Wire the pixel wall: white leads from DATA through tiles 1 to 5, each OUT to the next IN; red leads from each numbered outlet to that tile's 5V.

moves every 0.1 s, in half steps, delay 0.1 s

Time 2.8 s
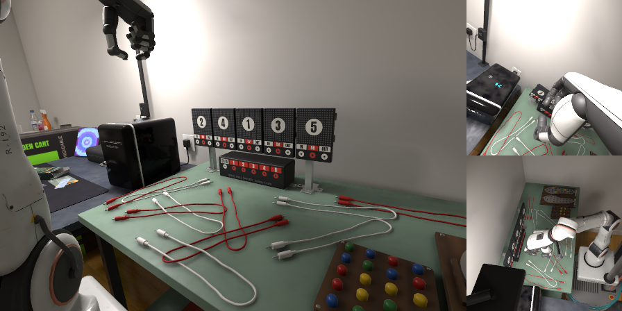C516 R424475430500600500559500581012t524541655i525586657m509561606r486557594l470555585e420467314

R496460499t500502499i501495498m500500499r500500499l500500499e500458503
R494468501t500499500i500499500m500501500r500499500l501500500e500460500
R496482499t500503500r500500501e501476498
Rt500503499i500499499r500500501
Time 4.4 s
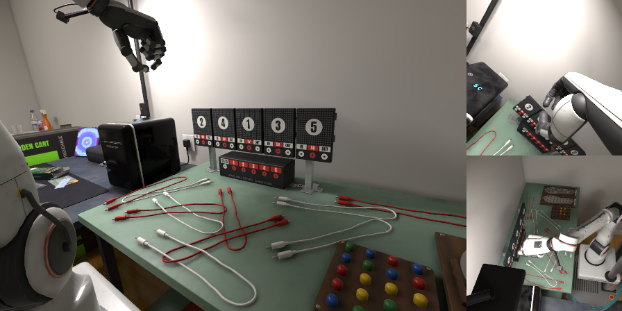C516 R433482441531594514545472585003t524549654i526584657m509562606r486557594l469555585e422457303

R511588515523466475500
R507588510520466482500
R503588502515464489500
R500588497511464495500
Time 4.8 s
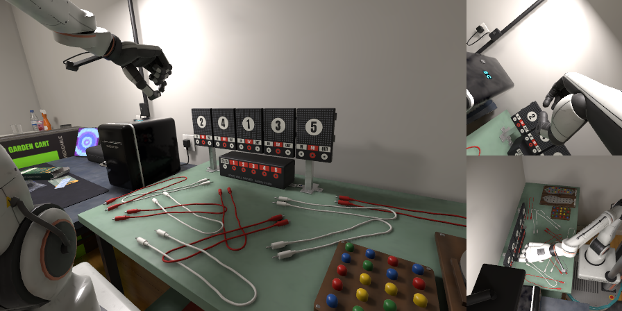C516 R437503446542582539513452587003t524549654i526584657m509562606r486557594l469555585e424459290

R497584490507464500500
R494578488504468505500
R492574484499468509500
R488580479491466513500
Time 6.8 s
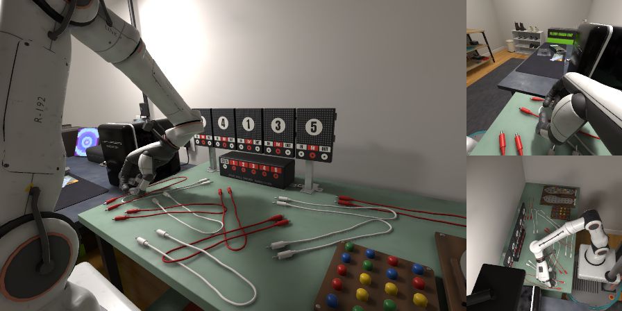C516 R410574409467584457420499561003t524549654i526584657m509562606r486557594l469555585e431463338

R496502499
hold
hold
hold
R491504489500504500500
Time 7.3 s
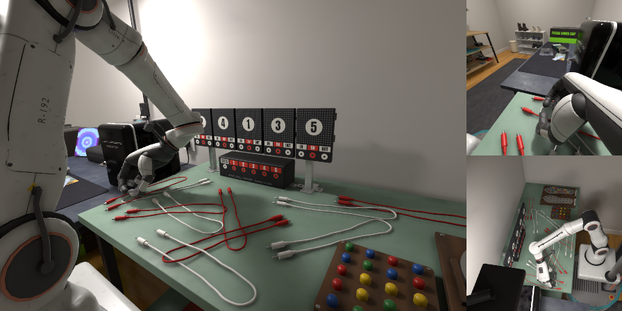C516 R410575408467583455420500560003t524549654i526584657m509562606r486557594l469555585e432464340

R484506478500510500500
R476506465500516500500
R472508460500518500500
R472514463500514500500
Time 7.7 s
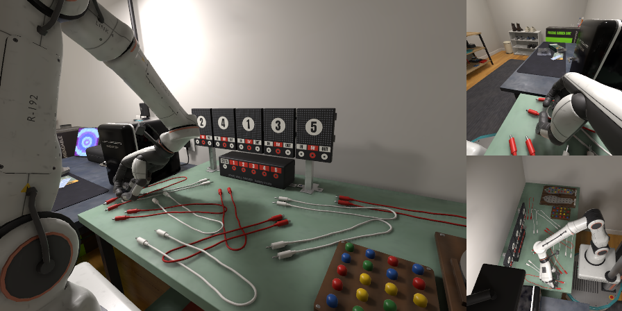C516 R406576403463583458425500566003t524549654i526584657m509562606r486557594l469555585e430462335

R479520475500510500500
R486522485
R492522494
R495518497
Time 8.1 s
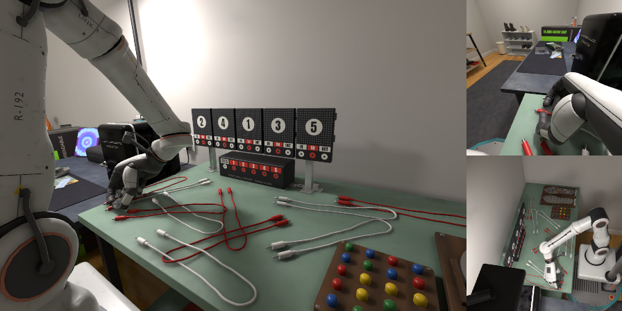C516 R402579398460583461429500571003t524549654i526584657m509562606r486557594l469555585e428460329

R497516498
R496512499
hold
Rt499499502
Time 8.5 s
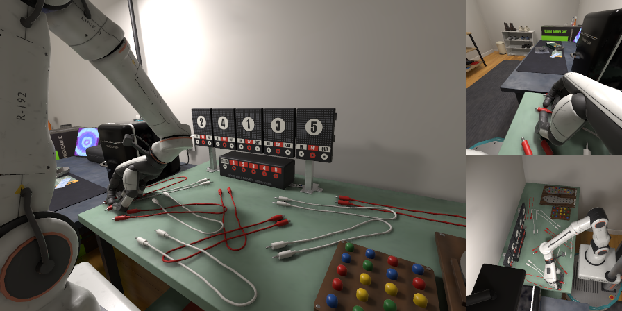C516 R402581398460583461429500571003t525549653i526583656m509562606r486557594l469555585e429460331

Ri499502501
Rt498503502i499499501
Rt499504501i500496501
hold
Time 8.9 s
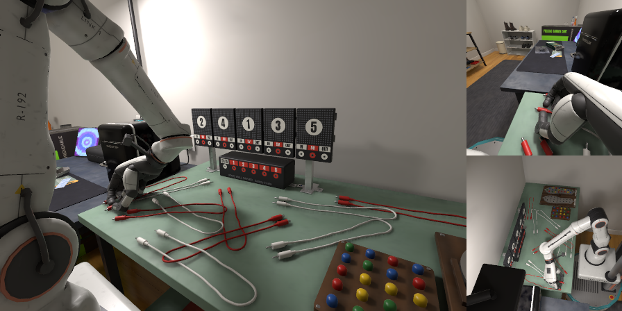C516 R402580398460583461429500571002t526549654i526583656m509562606r486557594l469555585e429460331

Rt498504500i500496500
Rt498499500i499500500
Rt498502499i500497499m500500498r500500499l501501498
Rt499505498i501494498m500499495r500500496l501501496
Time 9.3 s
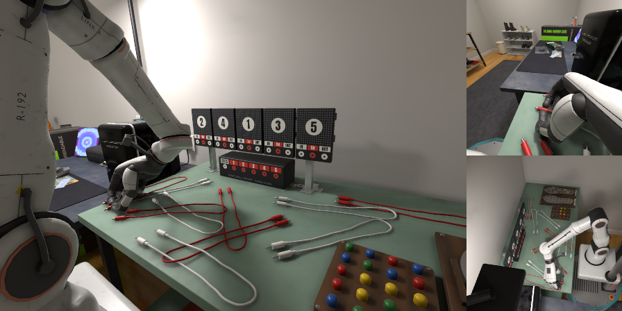C516 R402581398460583461429499571000t526552654i526581656m509562605r486557594l469555585e429460331

Rt499508497i501492497
Rm500500495r500500496l501501496
Rm500500495r500500496l501501496
Rr500500496
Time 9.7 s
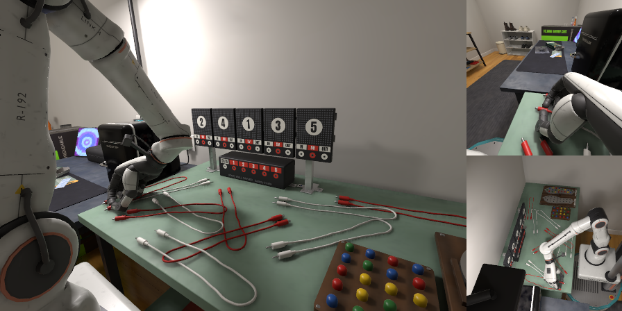C516 R402581398460583461429500571000t526552653i526579655m509562599r486557589l470557580e429460331

Rm500500496r500501496l500501497
Rm500500496r500501496l500501497
Rt499509497i501492497m500500496r500501496l500501497
Rt500513495i502489495m500500496r499501496l500501497
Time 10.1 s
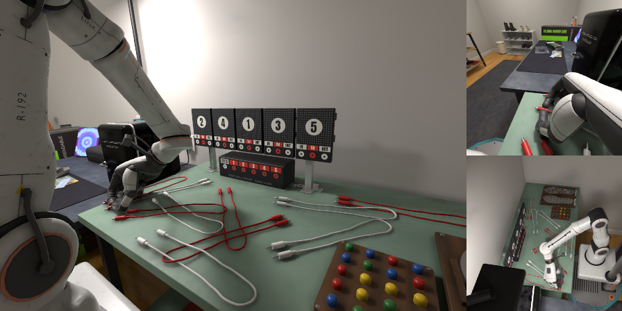C516 R402581398460583461429500571000t526552653i526579655m509562594r486558584l470558576e429460331

Ri502488494m500501497l500501497
Rt500514494r499502498
Rm500502498r500502498
hold
Rr500502499
Ri503487494
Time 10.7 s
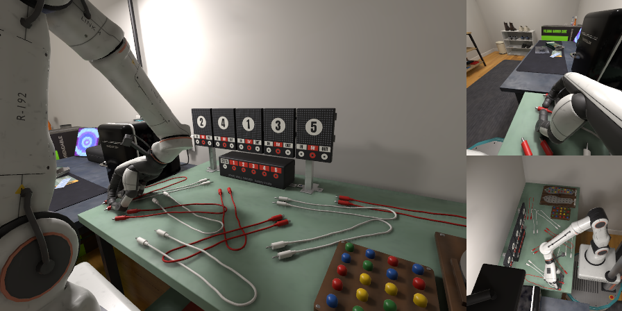C516 R402581398460583461429500571000t526553653i526579655m509564589r486560580l469559572e429460331

R497506498
R497502498t500515493i503486493
R495492497t500515493
R497480498t501516493i501485492
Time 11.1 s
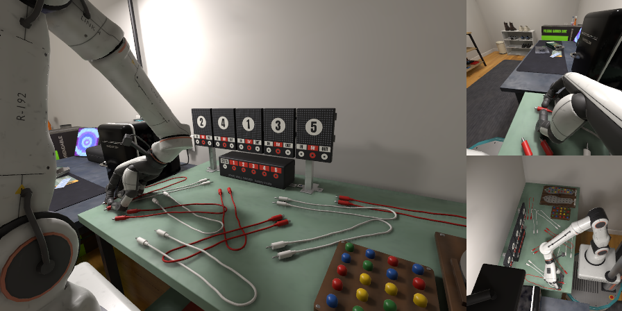C516 R402580398460583460429500571000t526553654i529579656m509564589r486561580l469559572e428460330

R499468502500502500500t501512495i500489494
R504460505501508498500t500507497i499493496m500501499r499501499l500501499
R516464512501520498500
R529476518501532498500t500508496r500500499
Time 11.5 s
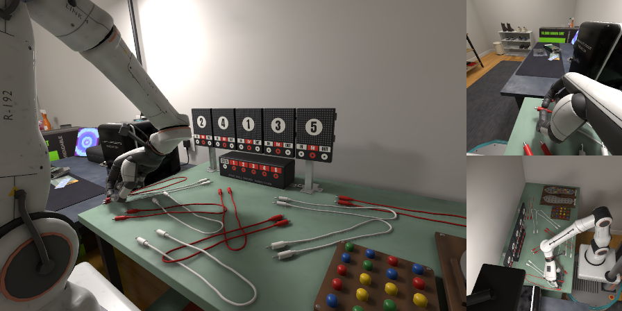C516 R403574399460583462431500573000t525553654i528579656m509564589r486561579l469559572e427459325

R543488526502544497500m500499500
R551496529505552496500t501509495i501491495l501499501
R553500528505554496500t501511495i501489495
R553500528503556495500t502513494i502488494
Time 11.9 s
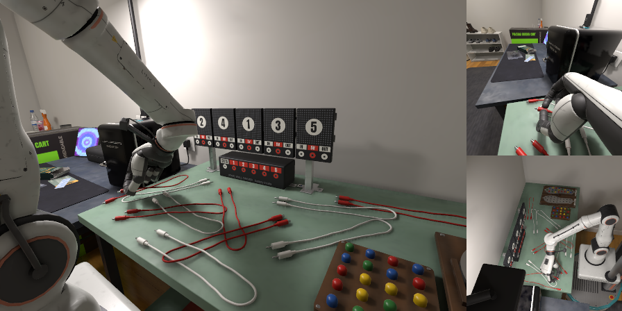C516 R413570406450584481461498592000t525553654i527579656m509564588r486561579l469560572e424457315

R555500530503558495500t502514493i503487493
R557500531505556493500t502516491i503485491
R558500529505556493500
R559500530503558492500t501517492
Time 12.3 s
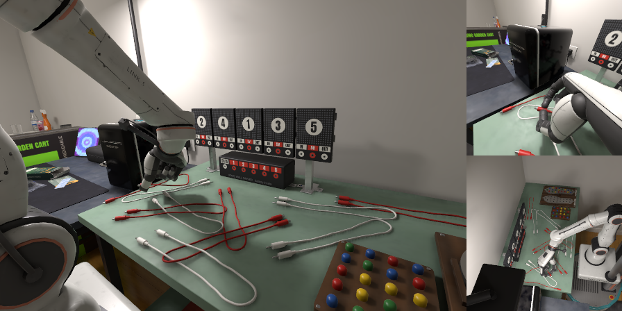C516 R423570413448586501497497600000t525553655i528579657m509564588r486561579l469559572e420457306

R559500527502556494500i503484491
R561500529502556494500
R562500527503558495500
R559498525501558496500
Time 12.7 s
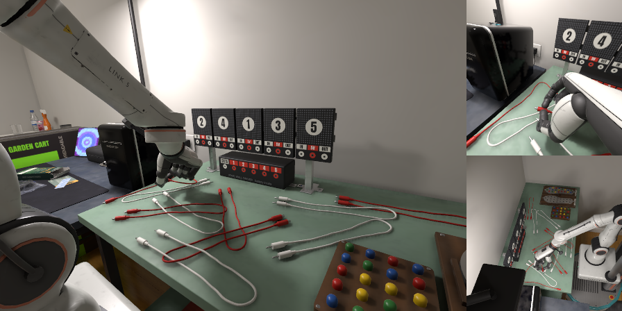C516 R439570421457587525543495590000t524554655i527579657m509564588r486561579l469559572e416458299

R558498522500558497500
R557498524500558497500
R555498520498558496500
R551496514497558498500
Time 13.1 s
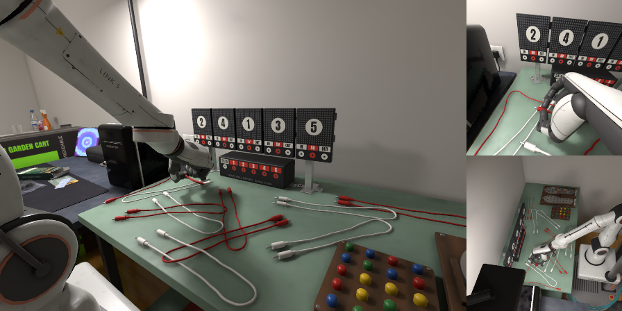C516 R454570427472587541577495563000t524554655i528579657m509564588r486561579l469559572e417458297

R545496510496556499500
R543496509496556499500
R541500505496558499500
R538500502496558499500
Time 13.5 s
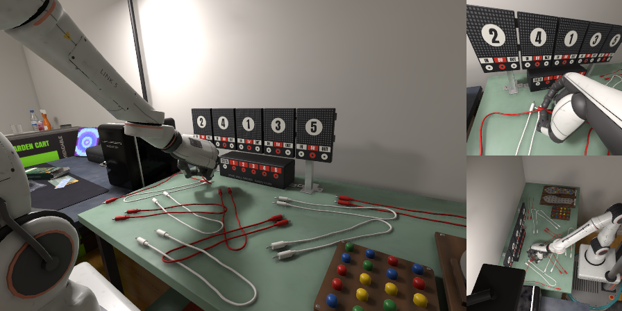C516 R466569430490588547596497527000t524554655i528579657m509564588r486561579l469559572e420457302

R533500499494558501500
R528500495493556503500
R525500493493556503500
R523500492493556503500
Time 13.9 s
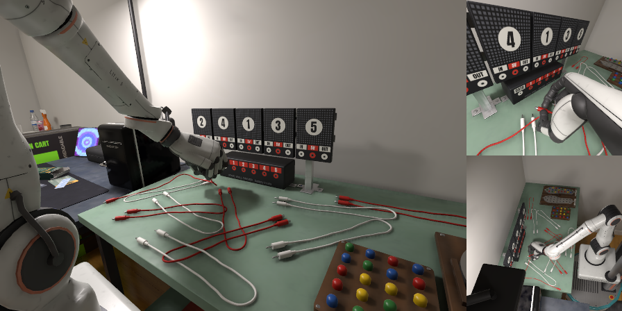C516 R474568429508589544599499484000t524554655i528579657m509564588r486561579l469559572e422457313

R519502491495554504500
R516504494495552504500
R519510508496540502500
R524516525496526502500
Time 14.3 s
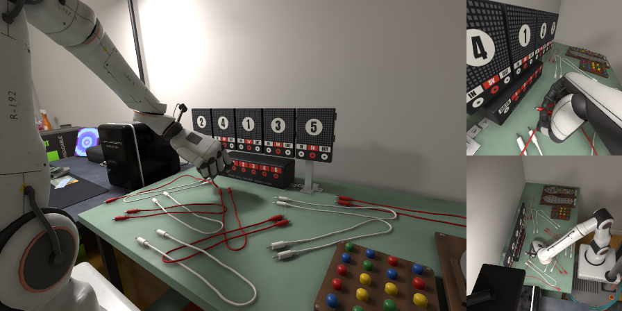C516 R480568427521591535585501448000t524554655i528579657m509564588r486561579l469559572e423459326

R530516537497512500500
R531512542
R523506536
R515502523
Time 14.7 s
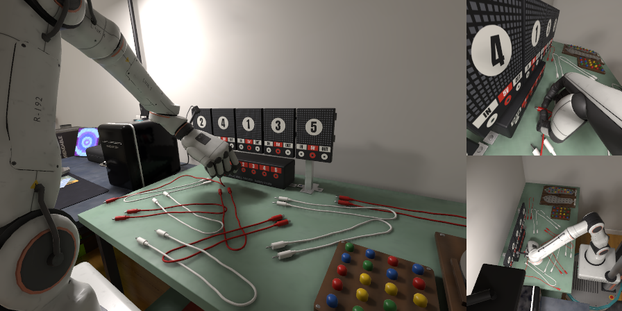C516 R487571434523592532580500441000t524554655i528579657m509564588r486561579l469559572e426463339

R505500511
Rt502512493i501487493
Rt501508496i500492496m500501500l500501499
Rt501507496
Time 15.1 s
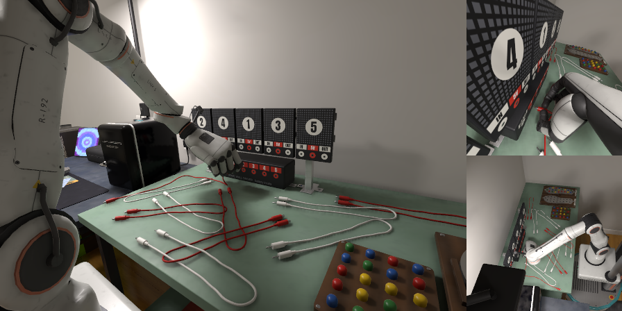C516 R489571436523592532581500441000t524554655i527579657m509564588r486561579l469559572e427464342

hold
Rl501499501
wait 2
R499500502501502498500
R500500507503502495500
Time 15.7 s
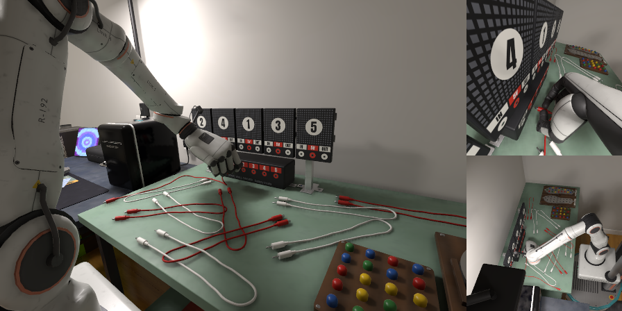C516 R489571437524592532581500441000t524553655i526579657m509565588r486561579l469559572e427464342

R500500510503502495500
R502500511504502498500
R501500508
R501498506
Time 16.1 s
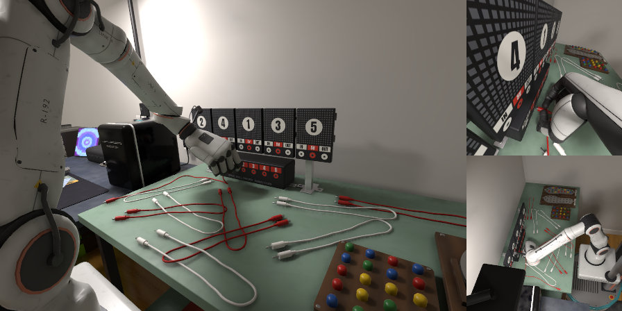C516 R489571438526590534580499440000t524553655i526579657m509565588r486561579l469559572e427465343

hold
R498496503
R498496503
Rt502508496i502491495m500499501
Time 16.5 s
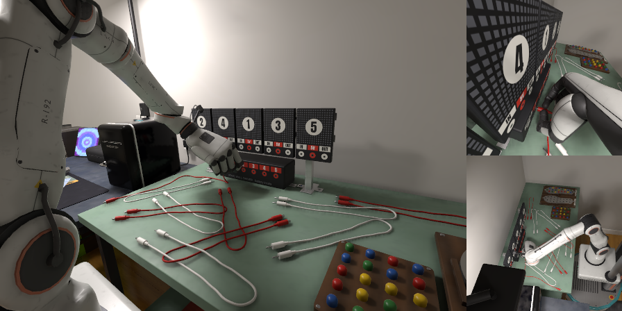C516 R490571440526590534580500439000t524553655i526579657m509565588r486561579l469559572e427465344

R499502502t502510495i502490494
R500504500t502512494i502488493
R502504501t502513493i502487492
Rt503515492i503485491
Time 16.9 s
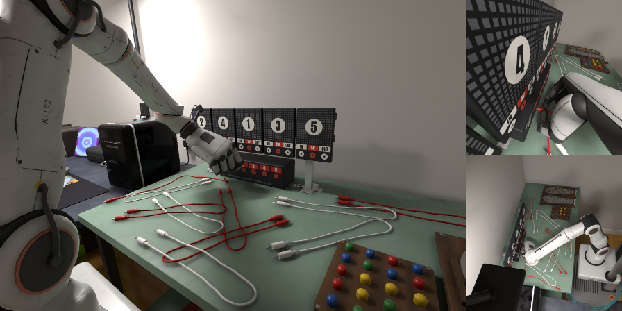C516 R490571440526590535580500439000t524553655i526579657m509564589r486561579l469559572e427465344

R500502503t503516492i503484491
R500500503
hold
hold
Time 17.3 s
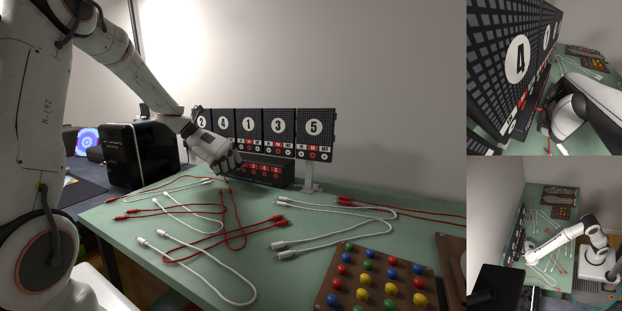C516 R490571440526590534580500439000t524554655i526579657m509564589r486561579l469559572e427465344

hold
R499500504
R501500506
R501500506
hold
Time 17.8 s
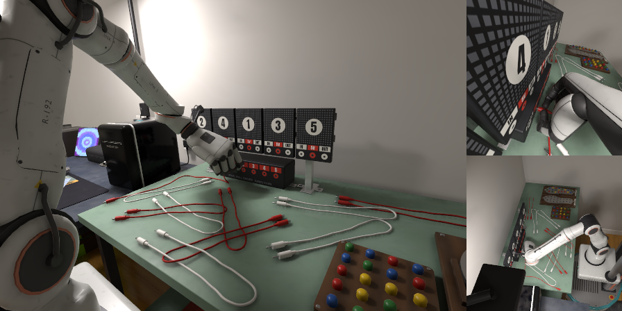C516 R490571440526590534580500439000t524554655i526579657m509564589r486561579l469559572e427465344

hold
R501500506t503517491i504483489
R503498507
R501498508i504482489
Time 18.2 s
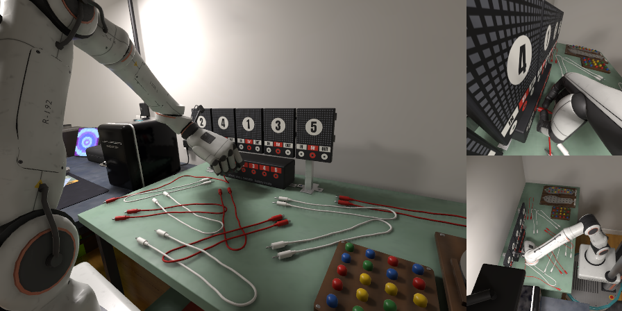C516 R490571440526590534580500439000t523554655i526579657m509564589r486561579l469559572e427465345

R503498510501500498500
R501500508
hold
hold
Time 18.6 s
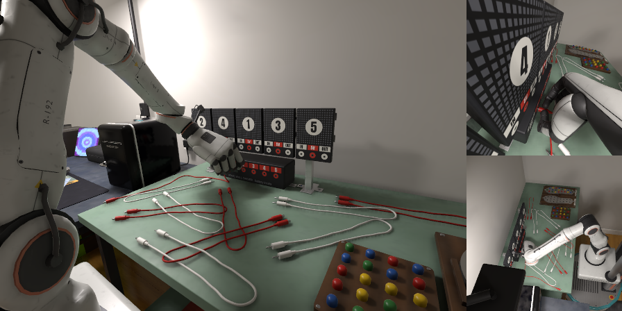C516 R491571441527590535579500439000t522554654i526579657m509564589r486561579l469559572e427465345

R499500502t504513494i503486492
R497500498t501505498i501495498
Rt500499500i500501500
hold
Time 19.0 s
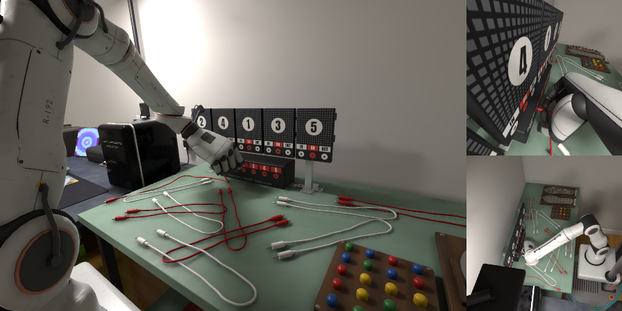C516 R491571440527590535580500439000t523554655i526579657m509564589r486561579l469559572e427465345

R496502499t500498500i500502500
R494504498t500497500i500503500
R493508495500498500500t500496500i499504500
R493508495t500498500
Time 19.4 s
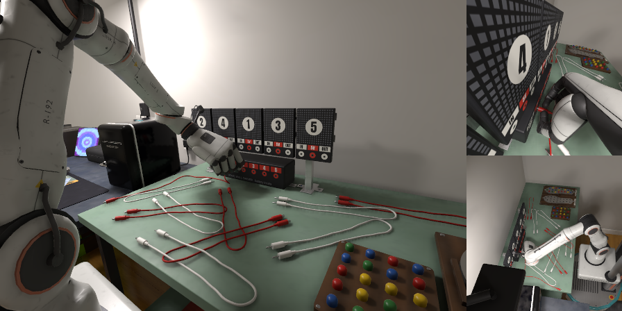C516 R490571440527590535580500440001t522551655i526582657m509564589r486561579l469559572e427465345

R495508497500498500500m500500501r500500501l500500501
R495506497t501500500m500499507r500499502l500499502
Ri500500499m500499508r500497509l501497508
Rt502500500m500500508r500498506l501498505
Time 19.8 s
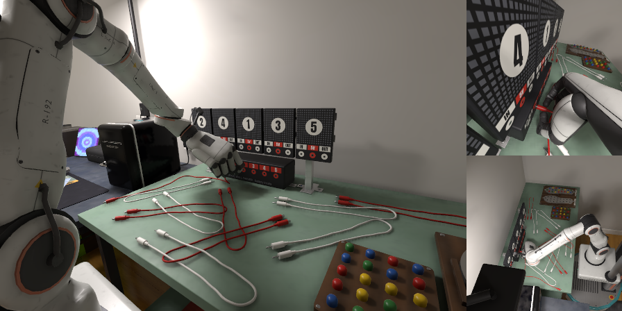C516 R490573439526590535580500441003t523549655i525584657m509563593r486560581l468558574e427465344

R497500500m499501506r500498509l501498508
Rm499501505r500499507l501499506
hold
Rm500500503
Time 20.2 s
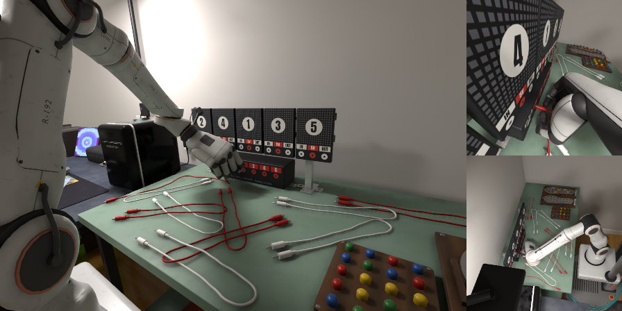C516 R490573440526590535580500441003t524549655i525585657m509563600r486558591l469556582e427465344

Rt500505500i500495500m500499504r500500501
hold
Ri501495500
Rt501503498i501495497
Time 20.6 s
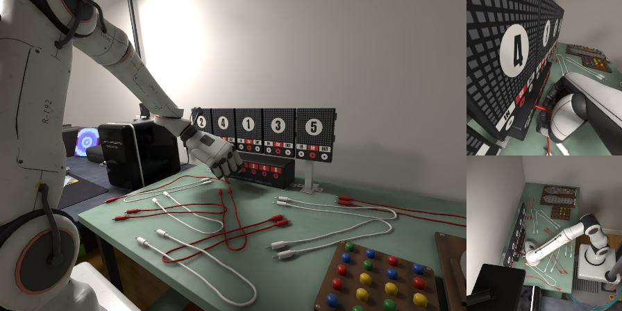C516 R490573440526590535580500441000t524552655i525582657m509562605r486557593l470555584e427465344

Rt502513492i503485491m500500497r500500497l501501497
Rt504523486i505477485m500500495r500500496l501501496
Rt504525485i506475484r500500496
Rt503525486m500500495r500500496l501501496
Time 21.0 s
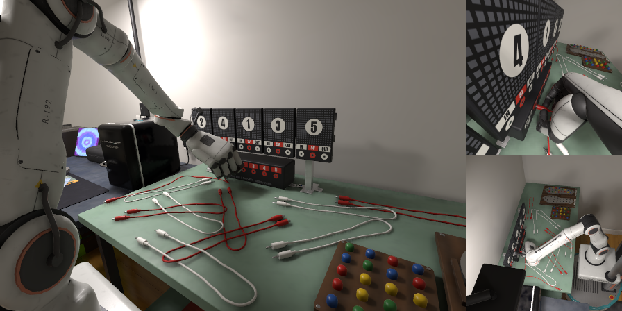C516 R490573440526590535580500441000t525554653i526580656m509562601r486558590l470556581e427465344

Rm500500496r500500496
Rm500500496r500501496l500501497
Rt504525486m500500496r499501496l500501497
Rm500500496r499501496l500501497
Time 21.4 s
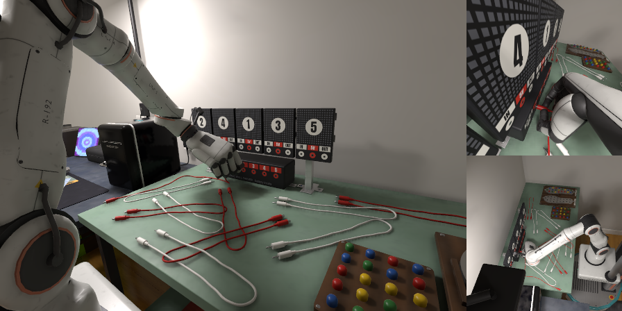C516 R490573440526590535580500440000t524555653i526580656m509562597r486558586l470557578e427465344

R497498500m500500496r499501496l500501497
R499496504m500501496r500501497l500501497
R503496507
R505496511m500502498r500502498
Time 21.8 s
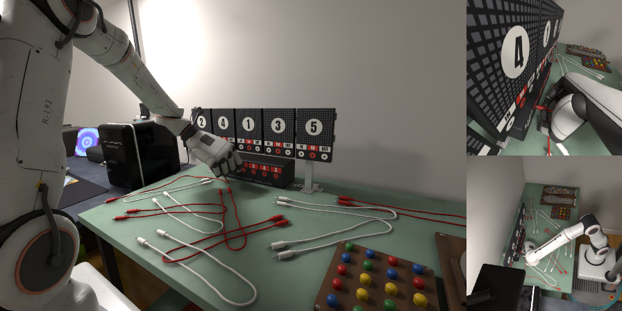C516 R490572440526590535580500440000t524555653i526580656m509563591r486559581l469559573e427465344

R506496516
R506496519501498498500
R506496519
R506498519
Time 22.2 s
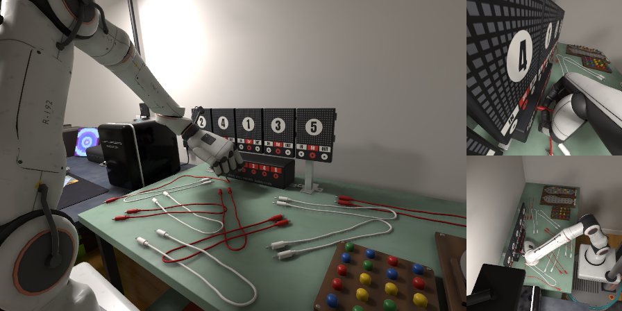C516 R491572441526590535580500440000t521556652i526580656m509564589r486560580l469559573e427465345

hold
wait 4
R502496514
R501496516
R500496517
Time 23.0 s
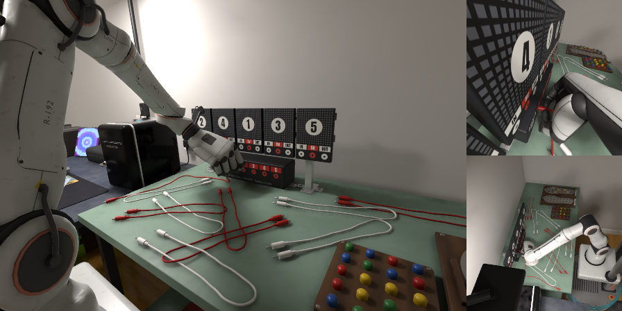C516 R491572441527590535580500440000t520556652i526580656m509564589r486560580l469559573e428466346

R500494517
hold
hold
hold
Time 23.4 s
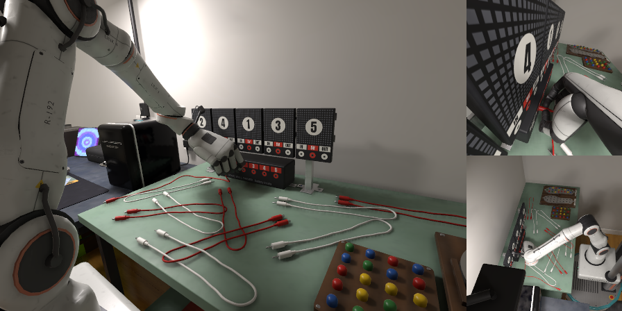C516 R491571442527590535580500440000t519556653i526580655m509564589r486560580l469559573e428466346

R497500515
R496502517
R498502513
R502500511
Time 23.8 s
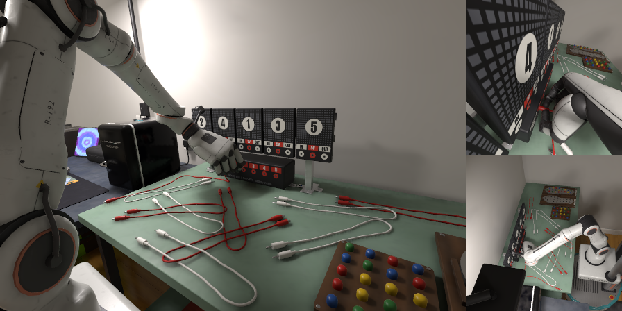C516 R491572442527590535580500440000t520556652i526581656m509564589r486560580l469559573e428466346

R503496510
R502494511
R499494512
R497494515
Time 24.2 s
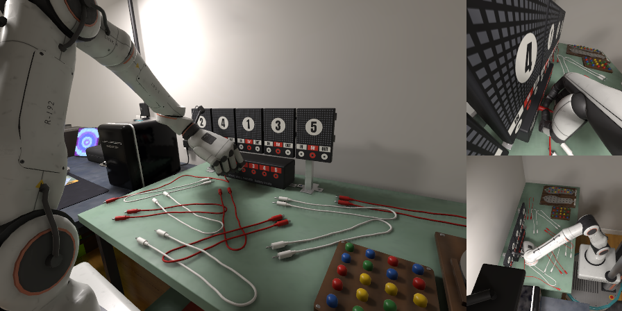C516 R491572442527590535580500440000t520556652i526581656m509564589r486560580l469559573e427466346

R497496515
R498498513
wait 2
R499500509
R498500503
R497500500
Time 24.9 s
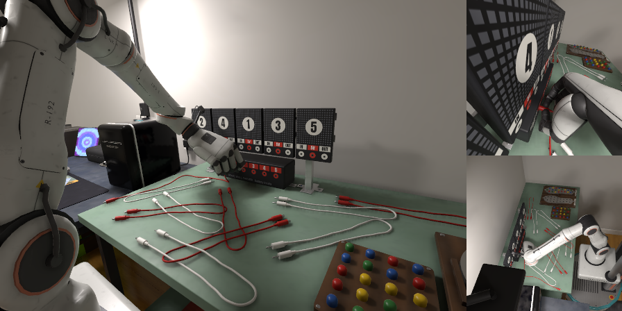C516 R491572442527590536580500440000t520556653i526581656m509564589r486560580l469559573e427466346

R497500498
R499500502
R501500506
hold
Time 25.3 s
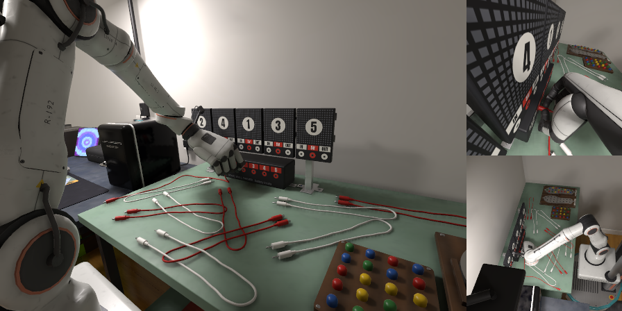C516 R491572442526590536580500440000t521556653i526580656m509564589r486560580l469559573e427466345

R501500506
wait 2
Rt504512494i503487493
Rt501500500i500499500
Rt500499500i500501500
Rt500499500i499501500
Rt500498500i500501500
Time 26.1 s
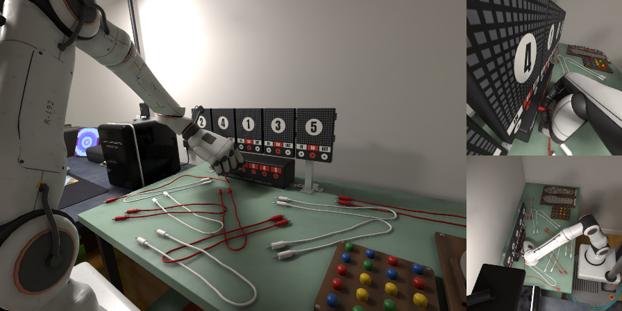C516 R491571442526590536580500441000t521554653i526582656m509564589r486560580l469559573e427466346

R497502500t501497500i500502500
Rt501496500i500503500
Rt500498500i499503499
hold
